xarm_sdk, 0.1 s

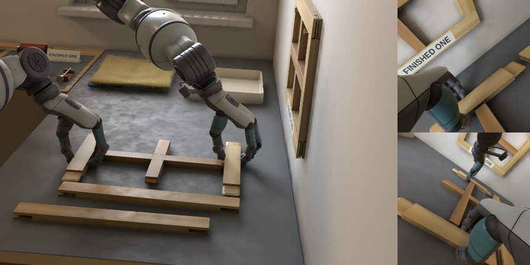R 434 -97 780, 0 0 -100, 100 7 0, 34, tips 21 30 153, 30 84 154, 6 85 154. L 796 7 783, 0 0 -100, -100 4 0, 34, tips 21 -31 153, 29 -87 154, 6 -84 154. Camera 913 -1306 1393, -14 91 -39, 98 18 5
right.set_servo_cartesian([434.1, -97.1, 780.0, -179.9, 0.1, 94.1])
right.set_gripper_position(245)
right.move_thumb(20.7, 29.8, 152.9)
right.move_index(29.5, 83.7, 154.2)
right.move_middle(5.7, 85.2, 154.0)
left.set_servo_cartesian([796.0, 7.5, 782.8, 180.0, 0.2, -92.2])
left.set_gripper_position(245)
left.move_thumb(21.5, -30.9, 152.5)
left.move_index(29.4, -87.0, 154.1)
left.move_middle(5.6, -84.3, 153.9)

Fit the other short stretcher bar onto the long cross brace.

right.set_servo_cartesian([439.3, -97.5, 778.0, -180.0, 0.3, 94.1])
right.set_gripper_position(140)
right.move_thumb(22.9, 55.2, 145.9)
right.move_index(29.2, 67.7, 149.7)
right.move_middle(6.0, 76.5, 151.8)
left.set_servo_cartesian([792.6, 7.1, 782.8, 179.9, 0.2, -92.2])
left.set_gripper_position(138)
left.move_thumb(24.2, -53.9, 146.5)
left.move_index(29.8, -71.3, 150.1)
left.move_middle(5.9, -77.1, 151.5)
